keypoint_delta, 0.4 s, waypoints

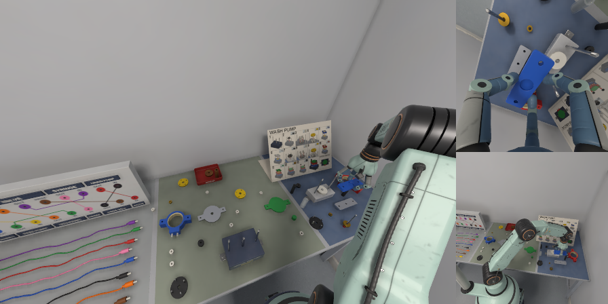R 550 547 443, 0 100 0, -30 0 95, 43, tips 0 -33 147, 24 14 146, -24 14 146. Base. Camera 700, 0 64 77, 100 0 0

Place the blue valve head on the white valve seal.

R440473543495501513504500485t500509497i498493499m502493499 B500500500
